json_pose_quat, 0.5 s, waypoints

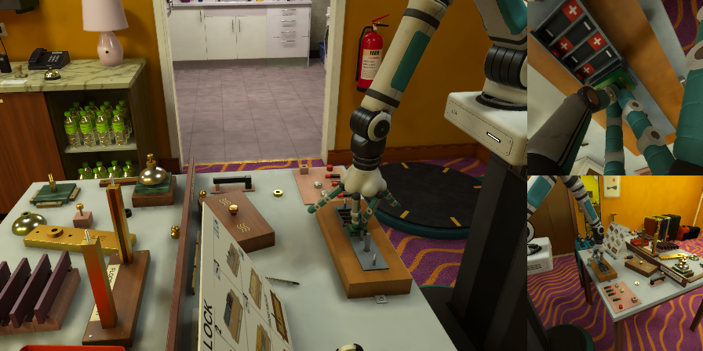R 486 161 81, 0 0 -100, 0 100 0, 1, tips 0 -6 148, 109 -35 133, 6 7 151, -7 7 150, -113 -36 130. Base. Camera 810 996 662, -9 -88 -47, -99 11 -1
{"arm": {"position": [0.486, 0.161, 0.081], "rotation": [0.000, 0.001, 1.000, 0.000], "gripper": 0.001, "thumb": [0.000, -0.006, 0.148], "index": [0.109, -0.035, 0.133], "middle": [0.006, 0.007, 0.151], "ring": [-0.007, 0.007, 0.150], "little": [-0.113, -0.036, 0.130]}, "base": [0.000, 0.000, 0.000]}

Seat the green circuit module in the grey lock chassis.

{"arm": {"position": [0.488, 0.160, 0.066], "gripper": 0.000, "thumb": [0.000, 0.001, 0.143], "index": [0.099, -0.032, 0.141], "middle": [-0.001, -0.002, 0.145], "ring": [0.000, -0.001, 0.145], "little": [-0.104, -0.034, 0.137]}}
